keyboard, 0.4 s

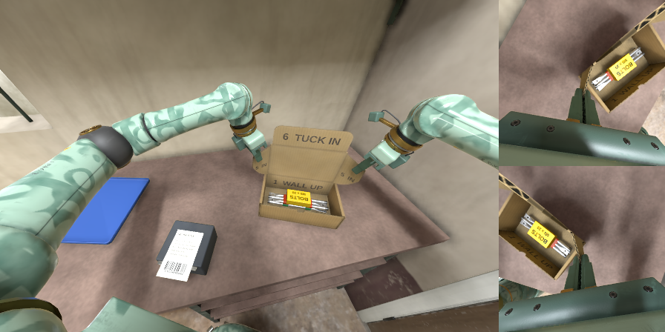R 329 350 361, -22 94 25, 78 2 63, 2. L 27 350 418, 31 94 15, 48 -2 -88, 2. Base. Head 15 43. Camera 1378, 0 68 73, 100 0 0

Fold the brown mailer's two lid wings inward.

R> a11 s6 e15 L> d8 r1 s11 q16
